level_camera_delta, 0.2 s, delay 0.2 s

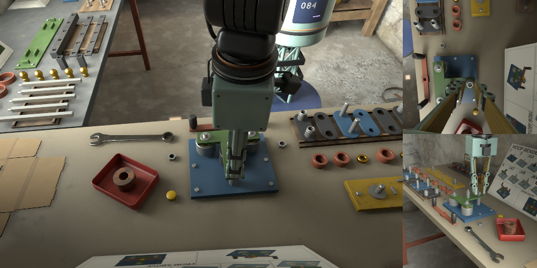R 48 465 321, 0 100 0, -12 0 -99, 28. Camera 562, -4 76 65, 100 5 0

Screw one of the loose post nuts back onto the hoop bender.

R500499500501450500472
